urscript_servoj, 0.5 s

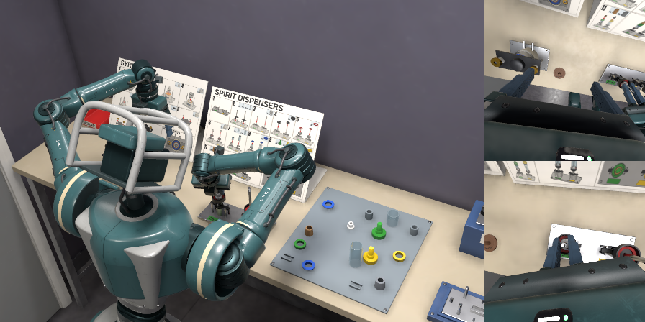R joints 107 7 -108 110 -110 66 88, 425 72 988, 46 18 -87, 37 -93 1, 15. L joints 122 57 -108 92 -73 99 -147, 467 333 1121, 0 0 -100, 0 -100 0, 110. Torso joints 410. Base. Camera -631 -781 2175, 64 45 -62, 53 -85 -7
servoj([1.8686, 0.1217, -1.8894, 1.9112, -1.9215, 1.1484, 1.5377]) # right
rq_move(220) # right
servoj([2.1260, 0.9991, -1.8780, 1.6017, -1.2728, 1.7275, -2.5597]) # left
rq_move(0) # left
set_torso([0.410])
set_base([0.000, 0.000, 0.0000])

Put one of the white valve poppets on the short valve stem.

servoj([1.8576, 0.1193, -1.8991, 1.9111, -1.9398, 1.1439, 1.5477]) # right
rq_move(190) # right
